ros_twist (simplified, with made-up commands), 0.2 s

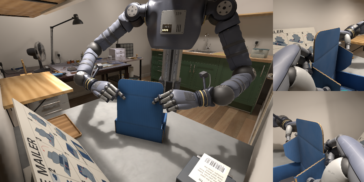R 442 -162 178, -19 75 -63, 63 59 50, 34, tips 15 13 124, 15 81 125, 6 43 74, -10 40 66, -21 39 60. L 438 13 178, -18 -76 -63, -65 57 -50, 34, tips 15 -12 124, 15 -80 125, 6 -43 74, -10 -40 66, -22 -39 59. Base. Camera 932 77 440, -87 -30 -39, -32 95 0

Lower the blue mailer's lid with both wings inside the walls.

right_twist: {linear: {x: -0.018, y: 0.003, z: -0.006}, angular: {x: 0.01, y: -0.04, z: 0.00}}
right_gripper: {position: 0.033}
right_thumb: {thumb_x: 0.005, thumb_y: 0.001, thumb_z: 0.001}
right_index: {index_x: 0.000, index_y: 0.000, index_z: 0.000}
right_middle: {middle_x: 0.000, middle_y: 0.000, middle_z: 0.000}
right_ring: {ring_x: 0.000, ring_y: 0.000, ring_z: 0.000}
right_little: {little_x: 0.000, little_y: 0.000, little_z: 0.000}
left_twist: {linear: {x: -0.019, y: -0.004, z: -0.010}, angular: {x: 0.01, y: -0.04, z: 0.04}}
left_gripper: {position: 0.033}
left_thumb: {thumb_x: 0.004, thumb_y: -0.003, thumb_z: 0.005}
left_index: {index_x: 0.000, index_y: 0.000, index_z: 0.000}
left_middle: {middle_x: 0.000, middle_y: 0.000, middle_z: 0.000}
left_ring: {ring_x: 0.000, ring_y: 0.000, ring_z: 0.000}
left_little: {little_x: 0.000, little_y: 0.000, little_z: 0.000}
cmd_vel: {linear: {x: 0.000, y: 0.000}, angular: {z: 0.00}}
